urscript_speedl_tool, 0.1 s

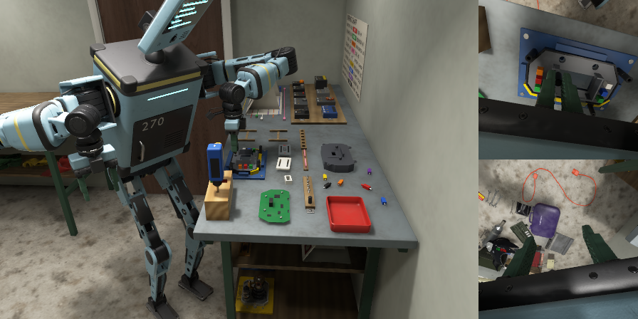R -405 506 854, 1 100 0, 82 0 57, 70. L -42 557 1223, 0 100 -1, 12 1 99, 10. Base. Camera 650, -2 44 90, 100 4 0

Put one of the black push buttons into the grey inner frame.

speedl(in_tool([0.000, 0.000, 0.000, 0.00, 0.00, 0.00]), a=5) # right
rq_move(93) # right
speedl(in_tool([0.010, 0.004, 0.106, 0.00, 0.00, 0.00]), a=5) # left
rq_move(255) # left
set_base([0.000, 0.000, 0.00])
